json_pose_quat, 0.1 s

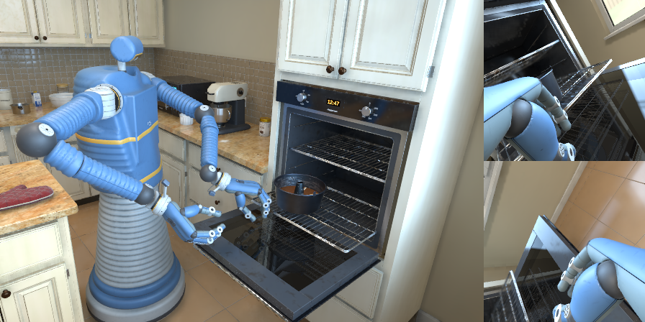R 570 -505 897, 82 55 -14, 29 -63 -72, 30, tips 27 47 198, 37 103 199, 8 103 199, -22 103 194. L 737 -273 807, 39 1 -92, -91 -13 -39, 30, tips 27 -47 198, 37 -103 200, 7 -102 199, -22 -101 192. Camera 720 -1713 1625, -5 93 -35, 100 7 4
{"right": {"position": [0.570, -0.505, 0.897], "rotation": [0.423, -0.750, 0.087, -0.501], "gripper": 0.030, "thumb": [0.027, 0.047, 0.198], "index": [0.037, 0.103, 0.199], "middle": [0.008, 0.103, 0.199], "ring": [-0.022, 0.103, 0.194]}, "left": {"position": [0.737, -0.273, 0.807], "rotation": [0.137, -0.736, 0.646, -0.146], "gripper": 0.030, "thumb": [0.027, -0.047, 0.198], "index": [0.037, -0.103, 0.200], "middle": [0.007, -0.102, 0.199], "ring": [-0.022, -0.101, 0.192]}}

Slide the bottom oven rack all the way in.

{"right": {"position": [0.526, -0.523, 0.855], "rotation": [0.455, -0.724, 0.155, -0.495], "gripper": 0.031, "index": [0.037, 0.103, 0.200], "middle": [0.008, 0.103, 0.200], "ring": [-0.022, 0.103, 0.193]}, "left": {"position": [0.772, -0.236, 0.806], "rotation": [0.134, -0.738, 0.643, -0.153], "gripper": 0.031, "thumb": [0.027, -0.046, 0.198], "index": [0.038, -0.103, 0.199], "ring": [-0.022, -0.103, 0.193]}}
